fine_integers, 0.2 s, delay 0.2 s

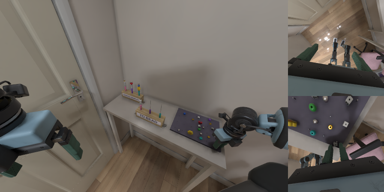R 334 -454 838, 0 0 -100, -13 -99 0, 20. L 329 160 1097, 0 0 -100, 0 -100 0, 110. Base. Camera 195 -22 1334, 78 -20 -60, -25 -97 0
33418,-45369,83768,31347,-2023,42,2026,32910,15966,109713,31413,13,7,11000,0,0,0

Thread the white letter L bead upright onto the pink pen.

33444,-45350,82663,31351,-2009,53,2026,32911,15968,109714,31413,13,5,11000,4,-2,0
